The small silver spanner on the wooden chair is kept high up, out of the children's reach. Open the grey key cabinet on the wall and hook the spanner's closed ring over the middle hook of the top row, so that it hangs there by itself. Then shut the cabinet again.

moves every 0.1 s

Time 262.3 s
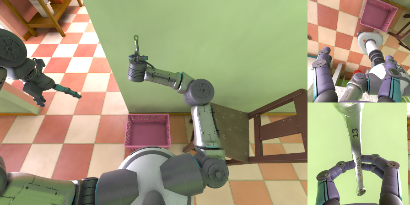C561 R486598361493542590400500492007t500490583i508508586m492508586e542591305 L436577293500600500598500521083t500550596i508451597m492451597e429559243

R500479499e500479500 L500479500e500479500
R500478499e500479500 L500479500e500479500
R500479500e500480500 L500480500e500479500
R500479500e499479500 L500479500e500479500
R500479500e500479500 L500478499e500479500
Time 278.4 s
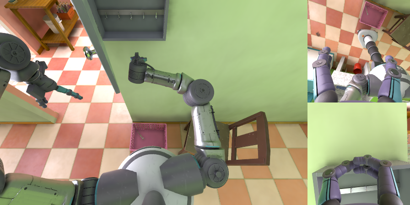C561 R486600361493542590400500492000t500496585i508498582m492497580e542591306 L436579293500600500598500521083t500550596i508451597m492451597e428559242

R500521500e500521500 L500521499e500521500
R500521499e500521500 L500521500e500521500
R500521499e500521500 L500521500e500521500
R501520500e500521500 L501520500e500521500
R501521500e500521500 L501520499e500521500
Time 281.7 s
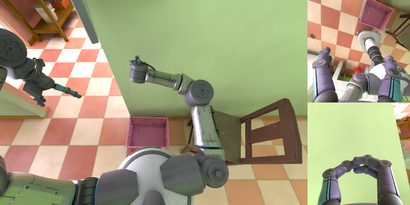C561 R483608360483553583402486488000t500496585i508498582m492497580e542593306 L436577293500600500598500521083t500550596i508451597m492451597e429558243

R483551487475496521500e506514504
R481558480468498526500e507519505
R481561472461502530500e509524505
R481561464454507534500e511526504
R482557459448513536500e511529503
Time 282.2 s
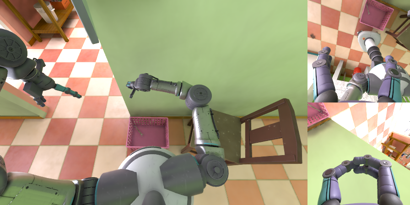C561 R472640345447576537425437522000t500496585i508498582m492497580e546603309 L436577293500600500598500521083t500550596i508451597m492451597e429558243

R484550457442520537500e512530502
R488542459436528536500e515530499
R492535466432536534500e515533497
R498532477429542530500e516534494
R506533488427548526500e516533492
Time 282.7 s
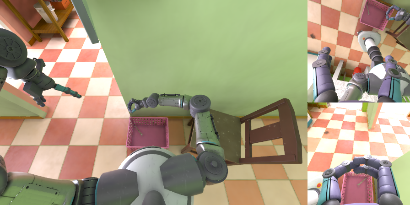C561 R468661327412548504504499600000t500496585i508498582m492497580e554621308 L436577293500600500598500521083t500550596i508451597m492451597e429558243

R516540498428553522500
R527549504431557517500
R538559504434559512500e516527486
R548567498439560507500e517527484
R557571488445559501500e516523484
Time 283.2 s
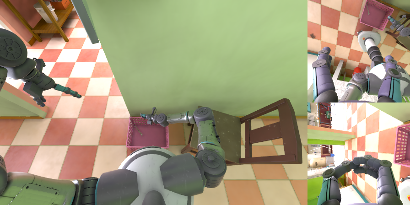C561 R487691327427553542556583493000t500496585i508498582m492497580e563636301 L436577293500600500598500521083t500550596i508451597m492451597e429558243

R563570477452557496500e514519484
R565564467459553491500e513515485
R563554460465547488500e511513486
R558543457472541487500e510511488
R550531459478534486500e508508489
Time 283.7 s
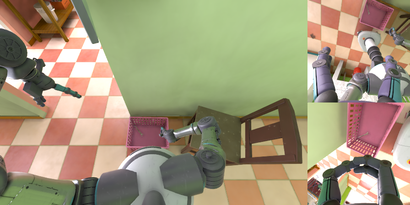C561 R521721307480591537518540410000t500496585i508498582m492497580e570644293 L436577293500600500598500521083t500550596i508451597m492451597e429558243

R541521464483526487500e506506491
R530513472488519490500e505504494
R518507482493511494500e503503497
R508503492497504497500
hold
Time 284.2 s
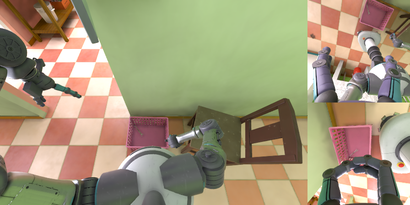C561 R533727296500597524499524403000t500496585i508498582m492497580e572646290 L436577293500600500598500521083t500550596i508451597m492451597e429558243

hold
hold
hold
hold
R499499500
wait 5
Rm500503503
Rt500496503i500507507m500507507
Rt500483511i500522516m500523517
Rt500466513i500540517m500539519
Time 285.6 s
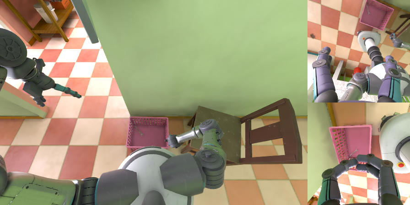C561 R532727296500597524500524403007t500489592i508508592m492506591e572646290 L436577293500600500598500521083t500550596i508451597m492451597e429558243

Rt500460508i500539512m500546513
Ri500534501m500534502
Rt500483498
Rt500491498i500511497m500509497
hold
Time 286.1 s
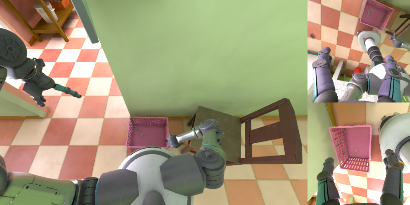C561 R532727296500597524500524403083t500451597i508548597m492547597e572646290 L436577293500600500598500521083t500550596i508451597m492451597e429558243

Rm500503499
R500502500 L500502500
R500507500e499507500 L500507500e499507500
R500512500e500513500 L500512499e500513500
R500516500e501518500 L500517499e501518500
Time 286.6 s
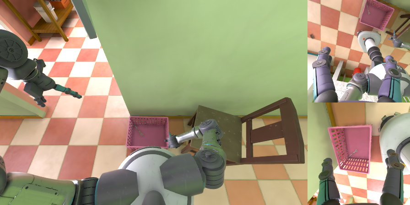C561 R533727296500597524500524403083t500449596i508549597m492549597e572645290 L436578293500600500598500521083t500550596i508451597m492451597e429557243

R500520500e500521500 L500520500e500520500
R500525500e498523499 L500524500e498522499
R500526500e497523499 L500525500e498521498
R500522500e499522500 L500522500e499520499
R500520500e500520500 L500520500e500520500
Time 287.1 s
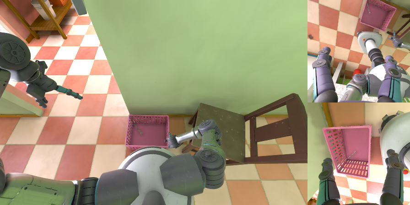C561 R532729296500597524500524403083t500449596i508549597m492549597e571646289 L436579293500600500598500521083t500550596i508451597m492451597e428557243

R500520500e500520500 L500520500e500520500
R500519500e500520500 L500519499e500520500
R500519500e500520500 L500520499e500521500
R500521500e500521500 L500521500e500521500
R500520500e500521500 L500520500e500521500
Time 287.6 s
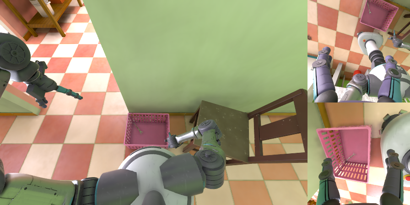C561 R532729296500597524500524403083t500449596i508549597m492549597e571646289 L436579293500600500598500521083t500550596i508451597m492451597e428557242

R500520500e500521500 L500520500e500521500
R500520500e500520500 L500520500e500521500
R500521499e500521500 L500521500e500520500
R500521500e500521500 L500521500e500520500
R500519500e501520500 L500519500e501520500
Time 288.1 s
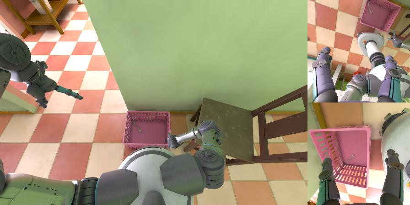C561 R532729296500597524500524403083t500449596i508549597m492549597e571646289 L436579293500600500598500521083t500550596i508451597m492451597e428557242

R500518500e501520500 L500518499e501520500
R500520500e500520500 L501520499e500521500
R500521500e499521500 L500521500e499521500
R500520500e500520500 L500521500e500520500
R500520500e500520500 L500520500e500520500
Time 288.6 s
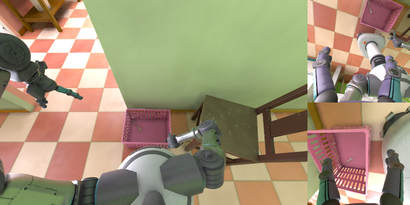C561 R532728296500597524500524403083t500449596i508549597m492549597e571646289 L436579293500600500598500521083t500550596i508451597m492451597e428557242

R500520500e500520500 L500519500e500520500
R500518500e501519500 L500518500e501520501
R500515500e503518501 L500515500e502520502
R500510500e503513501 L500510500e502516502
R500505500e501507501 L500505500e501508501
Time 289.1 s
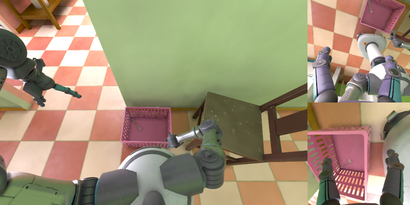C561 R532726296500597524500524403083t500449596i508549597m492549597e572646290 L436577293500600500598500521083t500550596i508451597m492451597e429558243

hold
hold
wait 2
R501502500500497500500t500503500i500498500m500498500
R502504500501494500500t500506500i500494500m500495500
R503506500501491499500t500509500i500491500m500491500
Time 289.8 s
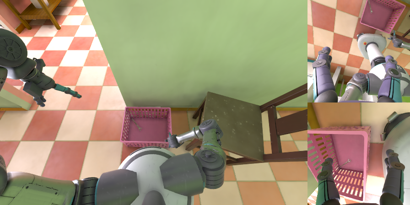C561 R533727296499597525504525403083t500452597i508547597m492547597e572646290 L436577293500600500598500521083t500550596i508451597m492451597e429558243

R504507500500489499500t500510499i500490499m500490499
R504508501500487499500t500510499i500490499m500489499
R505509501501486499500t500508500i500490500m500490500
R505510501501484499500t500507500i500496500m500495500
R506510501501482499500t500505500i500496500m500496500
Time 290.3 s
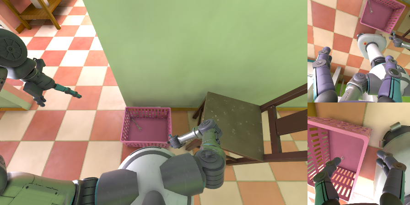C561 R535732296495597525528525407056t500465596i508533597m492532597e571647290 L436577293500600500598500521083t500550596i508451597m492451597e429558243

R506511501501482499500t500499501i500495500m500495500
R506511500501482499500t500494500i500499500m500498500
R506511500501482499500t500498499i500499500
R505512501501482499500t500503499
R505518501501484499500t500509500i500494500m500495500
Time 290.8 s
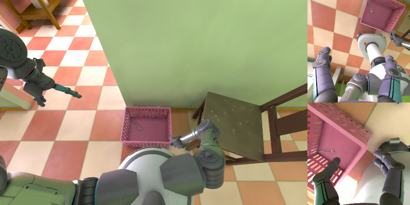C561 R538738297488596524558526423054t500465596i508530597m492530597e569648290 L436577293500600500598500521083t500550596i508451597m492451597e429558243

R504524501501488499500t500517499i500487499m500488499
R502528500500493500500t500502500i500501500m500501500
R500530500
R500528500t500493500
R500524500
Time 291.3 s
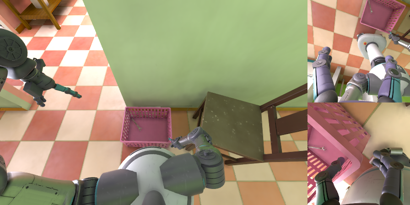C561 R539753297485596522567526431047t500471596i508529597m492529597e560658283 L436577293500600500598500521083t500550596i508451597m492451597e429558243

R501518501
R501513501
R501507500
hold
hold
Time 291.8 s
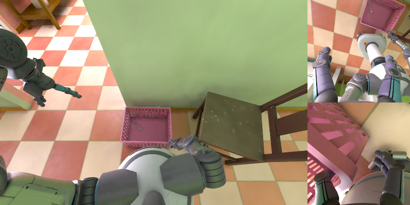C561 R539759297486596522567526431050t500469596i508530597m492530597e553664275 L436577293500600500598500521083t500550596i508451597m492451597e429558243

hold
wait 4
R500501501501500500500t500504500i500497500m500496500
R500502501502500499500t500506500i500495500m500495500
R499503500502500499500t500505500m500495500
Rt500505500i500495500m500495500
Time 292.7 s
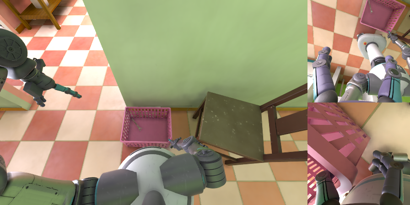C561 R539760297487596525567527431042t500474596i508527597m492526597e552665274 L436578293500600500598500521083t500550596i508451597m492451597e429558243

R499501500501500500500t500505500i500495500m500495500
Rt500505500i500495500m500495500
R500500500t500505500i500495500m500495500
Rt500505500i500495500m500495500
Rt500505500i500495500m500495500
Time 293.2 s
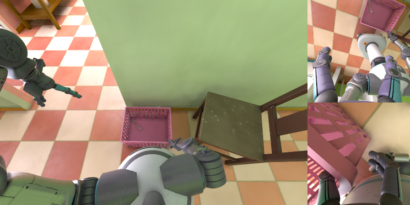C561 R539760297487596525567528431029t500480596i508521597m492520597e551665272 L436578293500600500598500521083t500550596i508451597m492451597e429558243

Rt500505500i500495500m500495500
Rt500505500i500495500m500495500
Rt500505500i500495500m500495500
Rt500505500i500495500m500495500
Rt500505500i500495500m500495500
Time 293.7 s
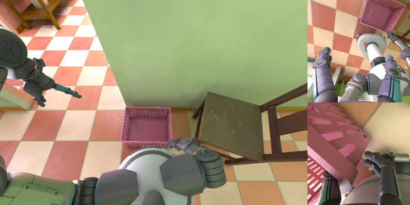C561 R539760297487596525567528431015t500487596i508514597m492513597e551665272 L436578293500600500598500521083t500550596i508451597m492451597e429558243

Rt500505500i500495500m500495500
Rt500500499i500495500m500495500
Rt500498500i500494500m500495500
Rt500498500i500494500m500495500
Ri500494500m500495500
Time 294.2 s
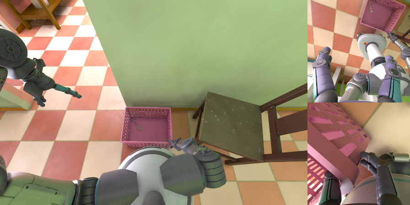C561 R539760297487596525567528431007t500488596i508506597m492506597e551665272 L436578293500600500598500521083t500550596i508451597m492451597e429558243

Rt500501500i500498500m500498500
Rt500512495i500492496m500492496
Rt500524486i500484489m500483489
Rt500522486i500484489m500483489
R499497501t500521485i500483488m500481487
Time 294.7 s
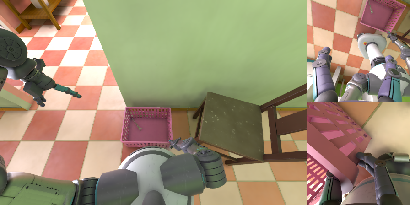C561 R539760297487596525567527431000t500493595i508502596m492503596e551665272 L436578293500600500598500521083t500550596i508451597m492451597e429558243

R499494501t500522483i500482487m500480486
R501492500
R501492500
R500491500t500523482i500481486m500478485
R499491500t500526478i500478483m500476482
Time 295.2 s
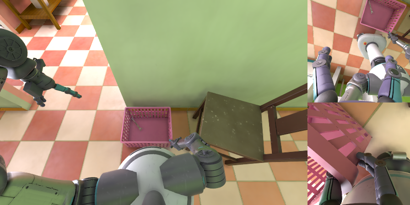C561 R539757297487596525567527431000t500493594i508502596m492503596e557662278 L436578293500600500598500521083t500550596i508451597m492451597e429558243

R500491500t500528474i500476480m500474478
R500492500t500528473
R500495500501500501500
hold
hold
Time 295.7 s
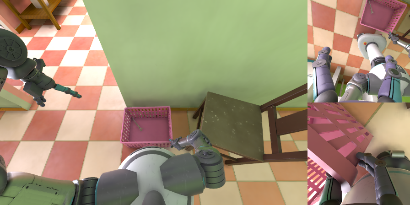C561 R539754297487596525567527431000t500493594i508502595m492503596e560659281 L436578293500600500598500521083t500550596i508451597m492451597e429558243

hold
hold
R499499500
hold
R499499500
hold
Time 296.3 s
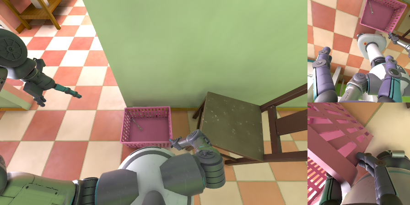C561 R539754297487596525567527431000t500493594i508502595m492503596e560659281 L436578293500600500598500521083t500550596i508451597m492451597e429558243

hold
R500498500501500502500
R500497500502500503500
R499495501503500503500
R499494501503500504500
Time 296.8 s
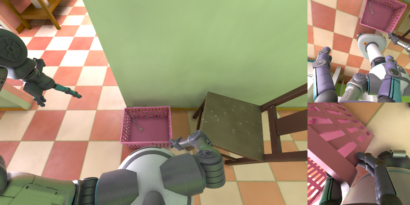C561 R539753297485595527567530432000t500493594i508502595m492503596e561659280 L436578293500600500598500521083t500550596i508451597m492451597e429558243

R500494501503500504500
R500494501503500504500
R500494501504500505500i500475479m500473477
R499494501504500505500
R499494501504500505500
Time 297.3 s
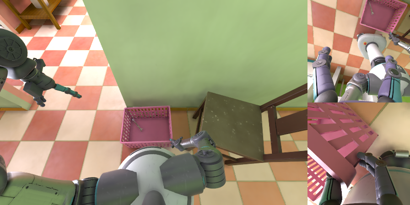C561 R539751298481593530565535433000t500493594i508503596m492505596e565659279 L436578293500600500598500521083t500550596i508451597m492451597e429558243

R498493501504500505500t500529471m500473478
R498492501504500506500
R499492501504500506500
R499493501505500507500
R499493501505500507500
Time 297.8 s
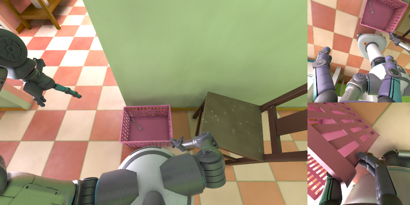C561 R539749298476591534563541434000t500494594i508504596m492505596e569658278 L436578293500600500598500521083t500550596i508451597m492451597e429558243

hold
R498496500503500504500t500528472m500472478
R498497499503500504500
hold
hold
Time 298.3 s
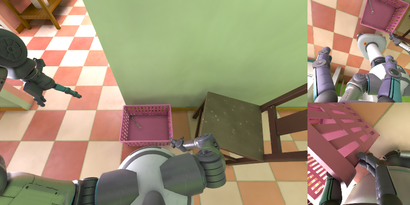C561 R539748298474590535563543435000t500494594i508504596m492505596e570658276 L436578293500600500598500521083t500550596i508451597m492451597e429558243

R498496500
hold
R498495500 L500499499
R498493500e501494504 L500496499e500497499
R497490500e500491503 L500493500e500492500
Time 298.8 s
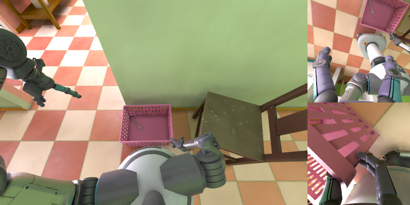C561 R539748298474590535563543435000t500494594i508504596m492505596e570657278 L436577293500600500598500521083t500550596i508451597m492451597e429558243

R497486500e503489497 L500489500e500488500
R498482499e505486495 L500486499e499485500
R498479500e505482495 L500483499e499482500
R498476500e505480496 L500479500e500480500
R498473500e507478497 L500476500e502479501
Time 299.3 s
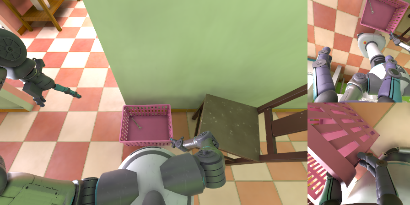C561 R539748298474590535563543435000t500494594i508504596m492505596e569657279 L436577293500600500598500521083t500550596i508451597m492451597e429558243

R498471500e509476498 L500475500e503479502
R498473500e508478497 L500476500e502479501
R498476500e505480495 L500479499e500480500
R498477500e504481495 L500480499e499480500
R498477500e505480495 L500480500e500480500
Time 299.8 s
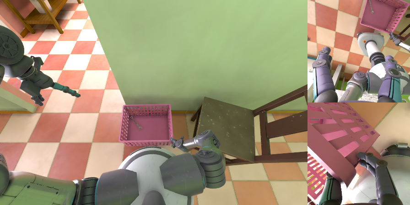C561 R539746298474590535563543435000t500494594i508504596m492505596e570656280 L436576293500600500598500521083t500550596i508451597m492451597e430558244

R498476500e505480495 L500479500e500480500
R498476500e505479495 L500478499e500479500
R499477500e504480495 L500479499e499479500
R498476500e505480495 L500479500e500479500
R498476499e505480495 L500480500e500479500
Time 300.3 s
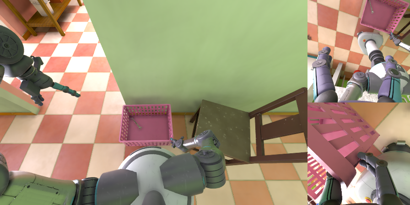C561 R539746298474590535563543435000t500494594i508504596m492505596e570656279 L436576293500600500598500521083t500550596i508451597m492451597e430558244

R499476500e506479495 L500479500e500479500
R498476500e505480495 L500479499e500479500
R498477500e505480495 L500480499e500480500
R498477500e505481495 L500480500e500480500
R498477500e504481495 L500480500e500480500
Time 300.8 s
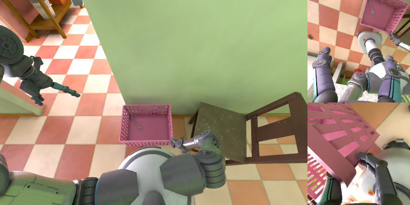C561 R539746299474590535563543435000t500494594i508504596m492505596e571656280 L436576293500600500598500521083t500550596i508451597m492451597e430558244

R498477499e504481495 L501480499e499480500
R498478499e504481495 L500480499e499480500
R499476500e506480495 L500479500e501480500
R499476500e506480495 L500479500e501479500
R498477500e504481495 L500480499e499480500
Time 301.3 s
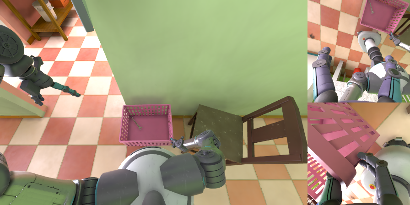C561 R539746298474590535563543435000t500494594i508504596m492505596e571656279 L436576293500600500598500521083t500550596i508451597m492451597e430558244

R498477500e505480495 L500479499e499480500
R498477500e505480495 L500480500e500480500
R498476500e505480495 L501480500e500479500
R498476499e505480495 L500479499e500479500
R499477499e505480495 L500479499e500479500
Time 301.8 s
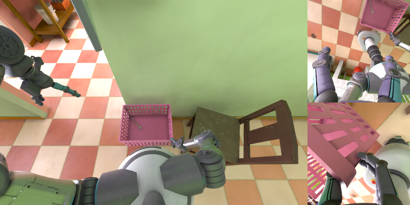C561 R539746298474590535563543435000t500494594i508504596m492505596e570656279 L436576293500600500598500521083t500550596i508451597m492451597e430558244

R498477500e504481495 L500480500e500480500
R498476500e505480495 L500480500e500480500
R498476500e505480495 L500479499e500480500
R499477500e504481495 L500480499e500480500
R498478500e504481495 L500480500e500480500
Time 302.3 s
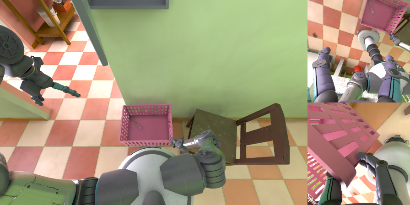C561 R539746298474590535563543435000t500494594i508504596m492505596e570656279 L436576293500600500598500521083t500550596i508451597m492451597e430558244

R498477500e505481495 L500480500e500480500
R498477499e505481495 L500480499e500480500
R499479499e504482494 L500482499e499480499
R498482500e501484492 L500485499e497481498
R498486500e501488492 L500488500e497485498
